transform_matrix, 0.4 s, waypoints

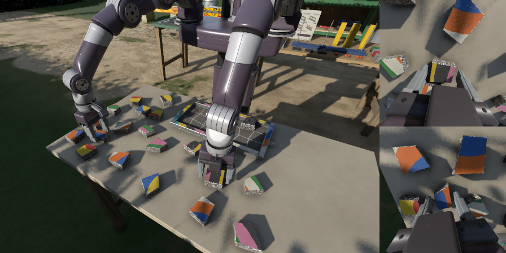R 587 -290 833, 0 0 -100, -99 -13 0, 54. L 541 182 834, 0 0 -100, 25 -97 0, 72. Base. Camera 874 291 1322, -66 -39 -64, -50 86 -1
right matrix: 0.133 -0.991 -0.004 0.587 -0.991 -0.133 -0.004 -0.290 0.003 0.005 -1.000 0.833; gripper: 0.054
left matrix: 0.968 0.251 -0.002 0.541 0.251 -0.968 -0.001 0.182 -0.002 0.001 -1.000 0.834; gripper: 0.072
base: 0.000 0.000 0.000

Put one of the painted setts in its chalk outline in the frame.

right matrix: 0.133 -0.991 -0.005 0.587 -0.991 -0.133 -0.004 -0.291 0.003 0.005 -1.000 0.833; gripper: 0.024
left matrix: 0.968 0.251 -0.001 0.541 0.251 -0.968 -0.001 0.182 -0.001 0.001 -1.000 0.834; gripper: 0.042
